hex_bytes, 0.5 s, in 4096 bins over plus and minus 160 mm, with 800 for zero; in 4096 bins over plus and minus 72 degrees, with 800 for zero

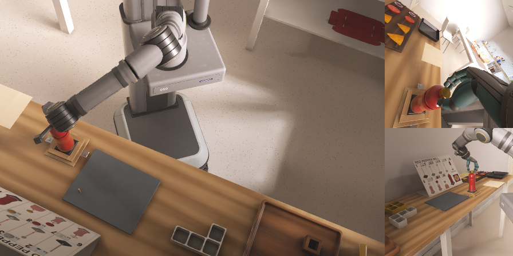R -324 1091 573, 0 100 -1, -55 1 83, 29, tips 13 18 104, 20 60 105, 6 60 106. Base. Camera 1265, 7 88 46, 100 -8 0

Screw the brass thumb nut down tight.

7FF8008087FC7FA20AA48800800800800800800800800800800800800
